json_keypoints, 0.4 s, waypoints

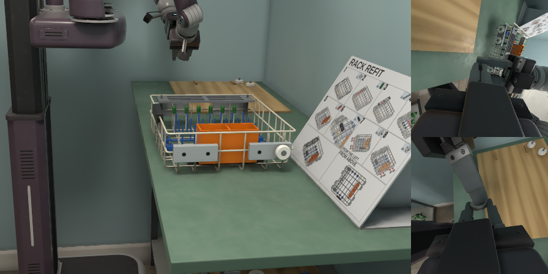R 341 87 175, -1 75 -66, 100 0 -1, 34. L 346 109 196, 21 -65 -73, 1 -74 67, 6. Base. Camera 93 -1662 459, 19 93 -31, 98 -18 4
{"right": {"points": [342.1, -3.1, 254.6, 314.3, 86.6, 175.1, 368.6, 86.7, 174.8]}, "left": {"points": [320.3, 187.4, 283.0, 346.1, 99.4, 204.4, 345.9, 119.1, 186.8]}, "base": [0.0, 0.0, 0.000]}

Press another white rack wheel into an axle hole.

{"right": {"points": [342.2, -3.2, 254.7, 319.4, 86.6, 175.2, 363.7, 86.7, 175.0]}, "left": {"points": [319.5, 186.9, 283.2, 345.3, 93.8, 209.2, 345.1, 123.9, 182.2]}}
